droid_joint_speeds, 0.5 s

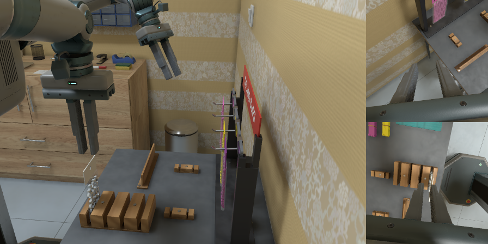R joints 113 40 -105 136 -79 78 2, 421 -159 209, 2 0 -100, -100 -1 -2, 15. L joints 121 67 -114 133 83 -62 41, 542 277 250, 44 -23 -87, -46 -89 0, 40. Torso joints 689. Base. Camera 683 -710 540, -10 90 -42, 99 11 1

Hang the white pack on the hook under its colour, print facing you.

[-0.09, -0.01, -0.04, 0.04, -0.13, -0.03, 0.07, 0.88, 0.00, 0.00, 0.00, 0.00, 0.00, 0.00, 0.00, 0.69, 0.000, 0.000, 0.000, 0.000]
